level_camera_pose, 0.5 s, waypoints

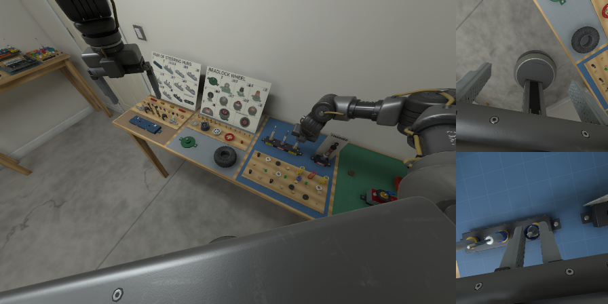R 380 614 522, 20 90 38, 88 0 -47, 21. L -264 263 384, 0 100 0, 98 0 20, 110. Base. Camera 723, 0 82 58, 100 0 0
R595654381520590538588500453021 L434566346500600500598500520110 B500500500

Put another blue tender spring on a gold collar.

R595666381520590539588500453011
